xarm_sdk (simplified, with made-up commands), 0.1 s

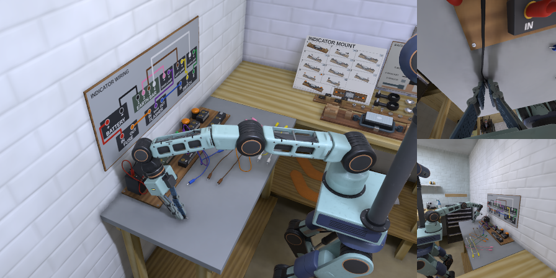R 551 289 25, -44 3 -90, -5 -100 -1, 11. Base. Camera 147 967 1009, 31 -71 -63, -92 -40 0
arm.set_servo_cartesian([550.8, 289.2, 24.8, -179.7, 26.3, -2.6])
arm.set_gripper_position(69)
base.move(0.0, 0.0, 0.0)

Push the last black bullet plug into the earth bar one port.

arm.set_servo_cartesian([550.8, 289.2, 29.8, -179.6, 26.3, -2.6])
arm.set_gripper_position(0)
base.move(0.0, 0.2, 0.0)
